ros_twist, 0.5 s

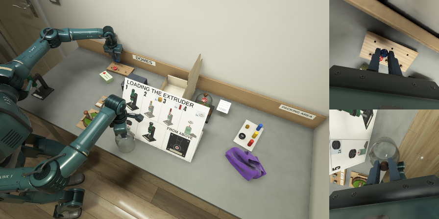R 543 -42 156, -2 1 -100, 0 -100 -1, 20. L 498 578 70, 4 8 -100, 93 -37 1, 19. Base. Camera 658 -515 939, 9 59 -80, 99 -14 0

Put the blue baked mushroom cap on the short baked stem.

right_twist: {linear: {x: 0.000, y: 0.000, z: 0.000}, angular: {x: 0.00, y: 0.00, z: 0.00}}
right_gripper: {position: 0.000}
left_twist: {linear: {x: -0.051, y: -0.191, z: 0.067}, angular: {x: -0.01, y: 0.00, z: 0.56}}
left_gripper: {position: 0.000}
cmd_vel: {linear: {x: 0.000, y: 0.000}, angular: {z: 0.000}}
